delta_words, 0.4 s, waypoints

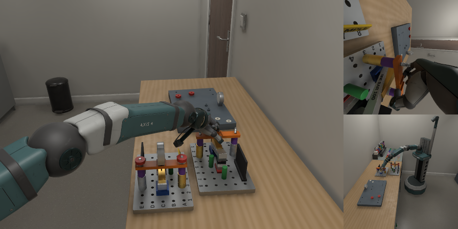R 160 495 786, 73 68 4, -3 -2 100, 21, tips 17 21 106, 17 72 107, 6 43 71. Base. Camera 596, -1 46 89, 100 2 0

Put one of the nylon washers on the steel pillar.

R right 4 up 24 near 13 cw 2 tipleft 2 close 1t500500500i500501500m500501503
